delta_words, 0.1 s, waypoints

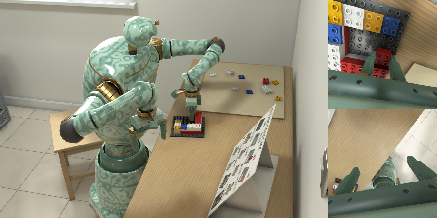R -97 910 1151, 1 100 0, -85 1 -53, 110. L 82 1112 1593, 0 100 0, 11 0 99, 31. Base. Camera 1144, -3 56 83, 100 5 0

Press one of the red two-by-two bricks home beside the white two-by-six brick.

R right 1 ccw 1 L right 1 down 2 tipaway 0 close 11 B500500500
